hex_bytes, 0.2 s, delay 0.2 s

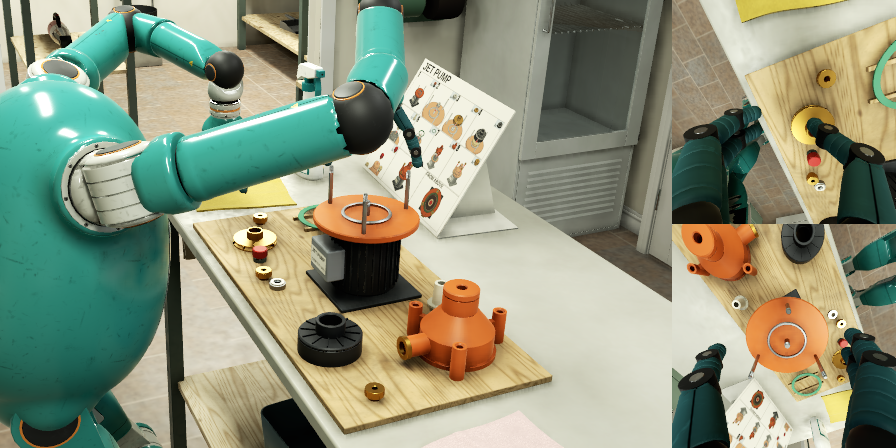R 80 532 1435, 0 100 -1, -100 0 4, 126, tips 0 -75 146, 12 74 147, -12 74 147. L -193 700 1696, 0 100 0, 100 0 4, 50, tips 0 34 146, 12 -33 147, -12 -33 147. Base. Camera 813, 2 42 91, 100 -4 0

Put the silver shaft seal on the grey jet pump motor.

8008008008008008000008008008008008008008008008008008008008008008009A88008008008008008008008008008907587CC
